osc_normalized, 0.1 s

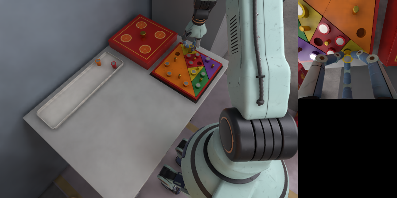R 324 -422 840, 0 0 -100, 81 -59 0, 19, tips 0 -17 146, 16 9 146, -15 8 146. Base. Camera 84 231 1514, 30 -37 -88, -79 -61 -1

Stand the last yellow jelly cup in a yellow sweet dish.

[0.000, -0.001, -0.020, 0.000, 0.000, 0.000, 0.94, 0.000, 0.000, 0.000, 0.000, 0.000, 0.000, 0.000, 0.000, 0.000, 0.000, 0.000, 0.000]
